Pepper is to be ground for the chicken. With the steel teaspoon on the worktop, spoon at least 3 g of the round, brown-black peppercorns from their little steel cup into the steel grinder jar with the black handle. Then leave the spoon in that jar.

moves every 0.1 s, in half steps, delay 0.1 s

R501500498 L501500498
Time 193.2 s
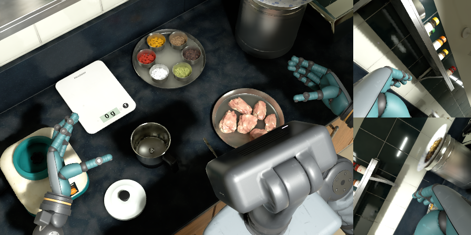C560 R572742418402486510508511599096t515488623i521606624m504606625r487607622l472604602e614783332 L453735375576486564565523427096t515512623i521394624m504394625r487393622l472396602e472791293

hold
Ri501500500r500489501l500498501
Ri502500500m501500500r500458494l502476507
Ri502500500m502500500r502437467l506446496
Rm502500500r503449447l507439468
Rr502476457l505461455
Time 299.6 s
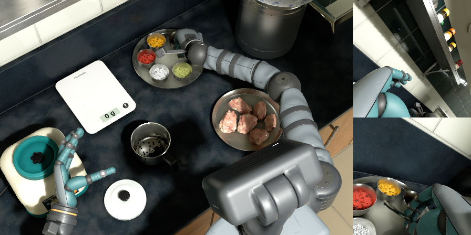C560 R504809489485596522495477597004t515538624i524557625m506557625r490541563l478540556e568753418 L453753375576486563565523427096t515512623i521394624m504394625r487393622l472396602e472808293

R503500495522510505500
R503500495520510504500
R500500496519508503500t501502499m500498499
R500500496514504503500t500501499
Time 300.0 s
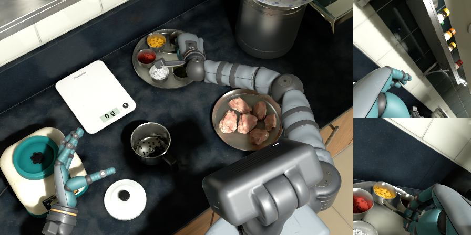C560 R504810489484591538502462592004t516539624i523558626m506557625r490541563l478540556e569756418 L453753375576486563565523427096t515512623i521394624m504394625r487393622l472396602e472808293

R502500496508502502500m500499499l501499501
Rt500501500i500499500
Rt500503500
Rm500499500
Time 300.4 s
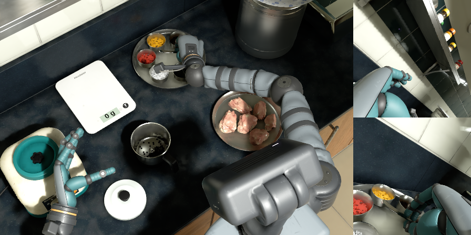C560 R504810489484589542504458591004t516538624i524558626m507557625r490541563l479539557e570757418 L453753375576486563565523427096t515512623i521394624m504394625r487393622l472396602e472808293

Rt500503499l500500499
Rt500502499
hold
R500500500t499501499l500500501
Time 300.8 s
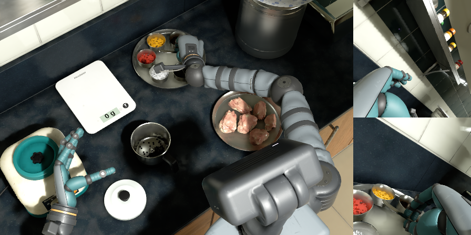C560 R504810489484590541504459591004t516538624i524558626m507557625r490541563l479539557e570757418 L453753375576486563565523427096t515512623i521394624m504394625r487393622l472396602e472808293

Rt499501500r500500501
hold
hold
hold
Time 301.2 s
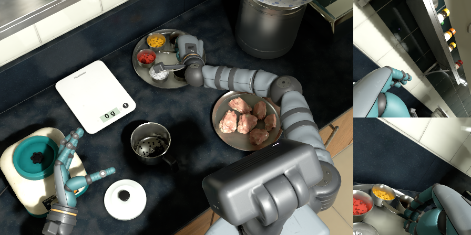C560 R504810489484590541504459591004t515538625i524558626m507557625r490541564l478539558e569757418 L453753375576486563565523427096t515512623i521394624m504394625r487393622l472396602e472808293

R503498499t500502499
hold
hold
Rt500501500
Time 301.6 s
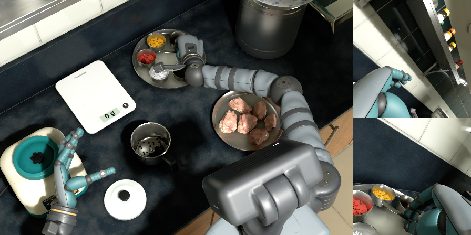C560 R504810489484590541504459591004t515538624i524558626m507557625r490541564l478539558e569757418 L453753375576486563565523427096t515512623i521394624m504394625r487393622l472396602e472808293

hold
hold
hold
hold
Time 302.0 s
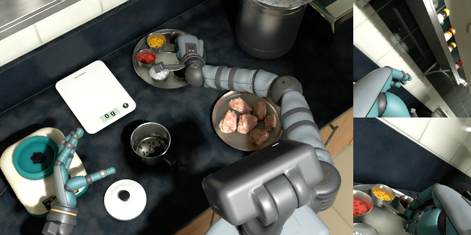C560 R504810489484590541504459591005t515538624i524558626m507557625r490541564l478539558e569757418 L453753375576486563565523427096t515512623i521394624m504394625r487393622l472396602e472808293

Rr500499501
Rl501500501
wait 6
Rt500501500m500499500
Rt500499500i500499500m500499500
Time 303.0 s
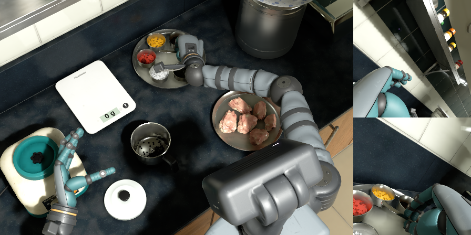C560 R504810489484590541504459591005t515538625i524558626m507557625r490540565l479539558e569757418 L453753375576486563565523427096t515512623i521394624m504394625r487393622l472396602e472808293

Ri500501500m500501500
Rt500498500i500502500m500502500
Rt500498500i500503500m500503500
Rt500498500i500502500m500501500
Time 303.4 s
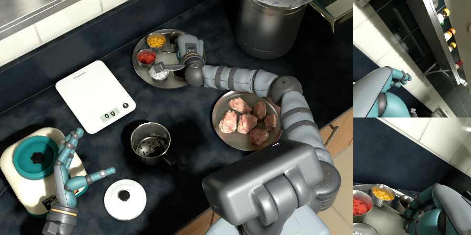C560 R504810489484590541504459591008t515536625i524559626m507559626r490540565l479539558e569757418 L453753375576486563565523427096t515512623i521394624m504394625r487393622l472396602e472808293

Rr500500501
Ri500499500l500500501
hold
hold
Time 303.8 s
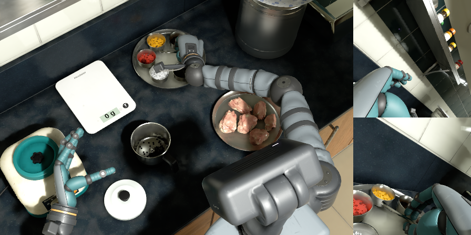C560 R504810489484590541504459591009t515535625i524559626m507559625r490540566l479539559e569757418 L453753375576486563565523427096t515512623i521394624m504394625r487393622l472396602e472808293

hold
hold
hold
hold
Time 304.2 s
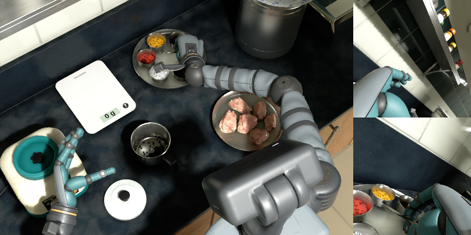C560 R504810489484590541504459591009t515535625i524559626m507559625r490540566l479539559e569757418 L453753375576486563565523427096t515512623i521394624m504394625r487393622l472396602e472808293

R501500498494498499500t500499500i500501500m500501500
R503498499488496498500t500498500i500502500m500502500
R502496501483494498500
R503496504479492498500
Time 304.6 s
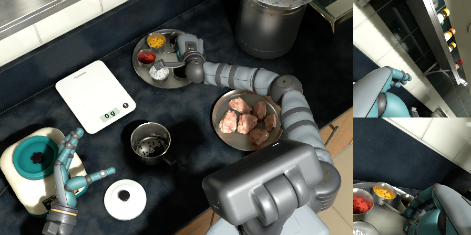C560 R504810489484594531500468595013t515533625i524561626m507561625r490540566l479539559e569756418 L453753375576486563565523427096t515512623i521394624m504394625r487393622l472396602e472808293

R501496503477490497500
R501498503477492497500
R501496503475492496500
R501496503477490497500
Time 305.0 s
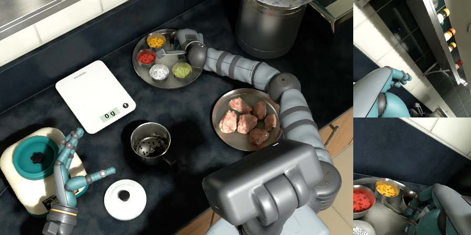C560 R504810490485598512493487599013t515533625i524561626m507561625r490540566l479539559e566754418 L453753375576486564565523427096t515512623i521394624m504394625r487393622l472396602e472808293

R502496501481492497500
R501500498488494498500
R502500496494498499500
hold
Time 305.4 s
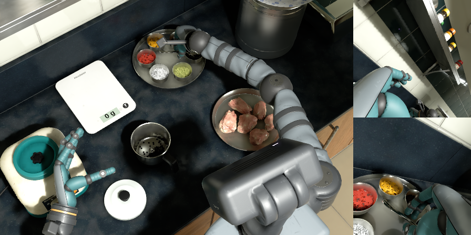C560 R504810490486599504489495599013t515533625i524561626m507561625r490540566l479539559e562754417 L453753375576486563565523427096t515512623i521394624m504394625r487393622l472396602e472808293

R502498496500500500500
hold
hold
hold
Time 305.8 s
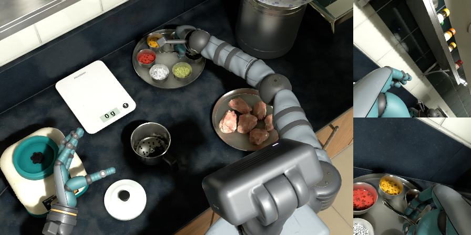C560 R503810490486599503489495599013t515533625i524561626m507561625r490540566l479539559e562754417 L453753375576486563565523427096t515512623i521394624m504394625r487393622l472396602e472808293

R503498495
hold
hold
hold
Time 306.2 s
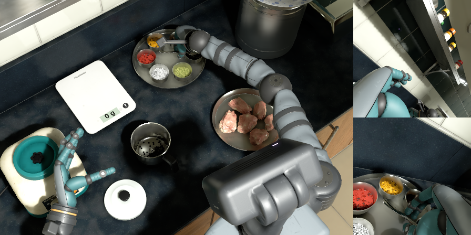C560 R504810490486599504489495599013t515533625i524561626m507561625r490540566l479539559e562754417 L453753375576486563565523427096t515512623i521394624m504394625r487393622l472396602e472808293

hold
hold
R503498499494500499500
R503500499489500499500
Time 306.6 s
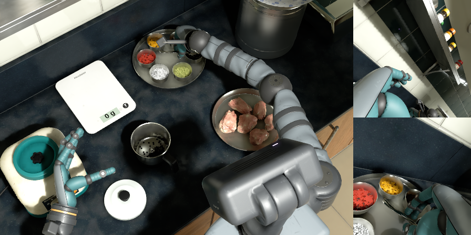C560 R504809490486599502489497599013t515533625i524561626m507561625r490540566l479539559e561754416 L453753375576486563565523427096t515512623i521394624m504394625r487393622l472396602e472808293

hold
hold
R503498495500500500500
Rt500502500i500498500m500499500
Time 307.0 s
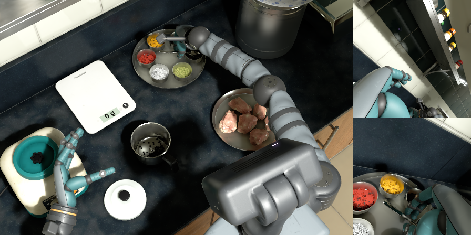C560 R504810490487599499489500599013t515533625i524561626m507561625r490540566l479539559e558754416 L453753375576486563565523427096t515512623i521394624m504394625r487393622l472396602e472808293

Rt500504499i500497499m500498499r500500499l500500499
Rt500503500i500497500m500497500r500500501l500500501
Rt500503499i500498499m500499499r499500500l501500500
Rm500499500r500500499l500500499
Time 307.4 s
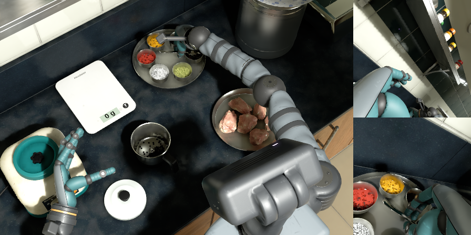C560 R503810490487599498489500599007t515536624i524558625m507558625r490540566l479539560e558754416 L453753375576486563565523427096t515512623i521394624m504394625r487393622l472396602e472808293

Rt500501500i500499500r500501500l501500500
Rt500501500i500499500m500499500r500500499l500500499
Rr500500498l500500499
Rl500500498
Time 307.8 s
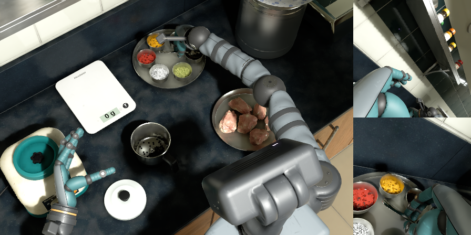C560 R503810490487599499489500599006t515537624i524557625m507558625r490540565l479539558e558754416 L453753375576486563565523427096t515512623i521394624m504394625r487393622l472396602e472808293

Ri500499500
Rr500501499
hold
Rt500502500m500499500
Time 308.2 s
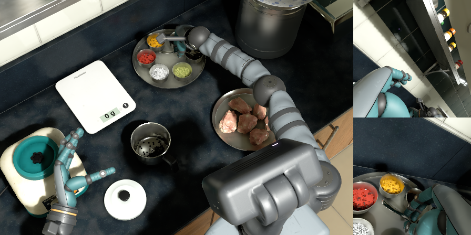C560 R503810490487599499489500599005t515537624i524557625m507558625r490541563l479539557e558754416 L453753375576486563565523427096t515512623i521394624m504394625r487393622l472396602e472808293

R503498495l500501499
hold
Ri500498500m500499500
hold
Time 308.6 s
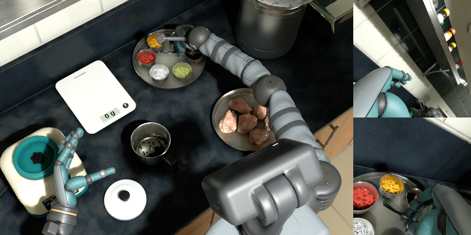C560 R503810490487599499489500599005t515537624i524557626m507557625r490541563l478540556e558754416 L453753375576486563565523427096t515512623i521394624m504394625r487393622l472396602e472808293

R503498495t500502499
Ri499498499m500499500
Rl501500501
hold
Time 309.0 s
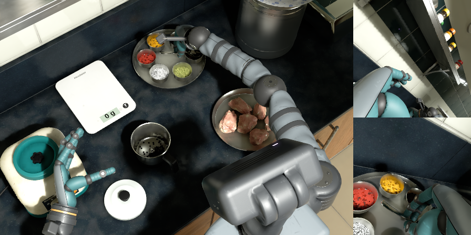C560 R503810490487599499489500599004t515537624i524556625m507557625r490541563l479540556e559754416 L453753375576486563565523427096t515512623i521394624m504394625r487393622l472396602e472808293

hold
hold
Rt501503500
hold
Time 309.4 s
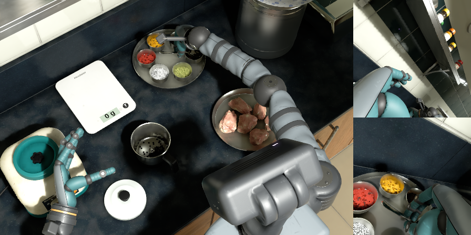C560 R503810490487599499489500599004t515537624i523556625m507557625r490541563l479540557e559754416 L453753375576486563565523427096t515512623i521394624m504394625r487393622l472396602e472808293

Rl500500499
Rt500502499
Ri500499500
Rl500499501
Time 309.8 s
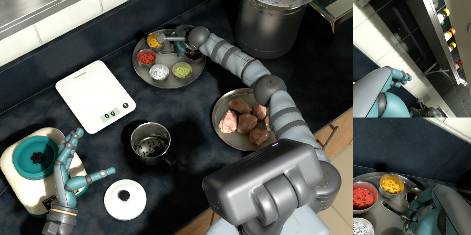C560 R503810490487599499489500599004t515537624i523556625m507557625r490541563l479540556e559754416 L453753375576486563565523427096t515512623i521394624m504394625r487393622l472396602e472808293

Rt500501500r500500501
hold
hold
hold
